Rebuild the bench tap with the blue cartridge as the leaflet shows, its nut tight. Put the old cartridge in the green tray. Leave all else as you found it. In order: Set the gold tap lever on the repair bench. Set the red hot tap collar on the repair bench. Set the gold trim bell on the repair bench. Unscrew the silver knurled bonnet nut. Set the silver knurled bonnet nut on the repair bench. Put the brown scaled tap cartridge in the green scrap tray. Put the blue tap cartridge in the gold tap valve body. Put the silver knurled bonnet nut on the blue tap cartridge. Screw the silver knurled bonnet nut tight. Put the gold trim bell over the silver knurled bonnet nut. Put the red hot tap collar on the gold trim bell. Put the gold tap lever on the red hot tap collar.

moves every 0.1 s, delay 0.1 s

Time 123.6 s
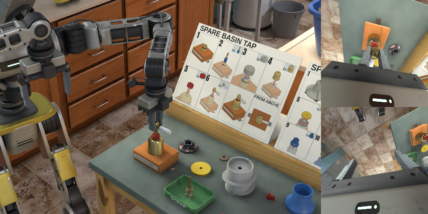C533 R423680537500600500582500558110e359639505 L497729572500600500567500574023e500673644

hold
L500501500
L500503500
L500504500
L500504500
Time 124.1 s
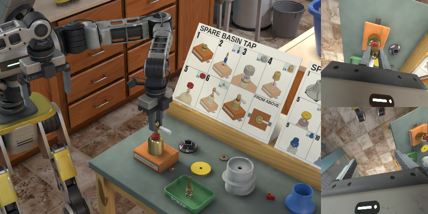C533 R423680537500600500582500558110e359639505 L497730572500600500567500574023e500673644

L500505500
L500505500
L500505500
L500504500
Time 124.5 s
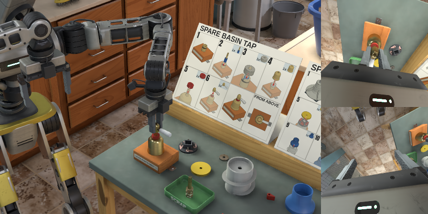C533 R423680537500600500582500558110e359639505 L497732571500600500567500574023e500673644

L500504500
L500505500
L500505500
L500504500
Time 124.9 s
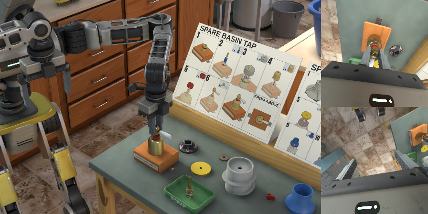C533 R423680537500600500582500558110e359639505 L497734571500600500567500574023e500674643

L500503500
hold
hold
L500500500500501500540
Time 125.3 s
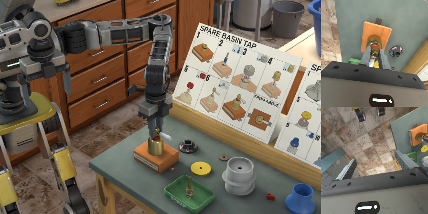C533 R423680537500600500582500558110e359639505 L497735571500600500567500574023e501674643

L500500500500501500540
L500500500500500500540
L500500500500499500517
hold
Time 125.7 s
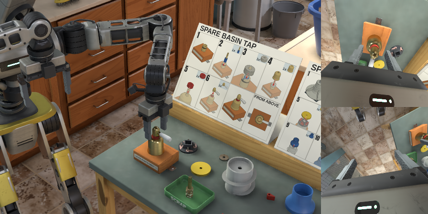C533 R423680537500600500582500558110e359639505 L497735571500600500568500574070e500674643

hold
L500495500
L500486500
L497473497
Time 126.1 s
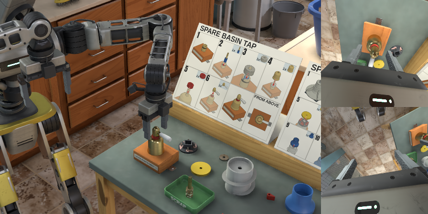C533 R423680537500600500582500558110e359639505 L497733571500600500567500574070e500674643

L491459490
L483455481
L476463473e501480468
L475475472
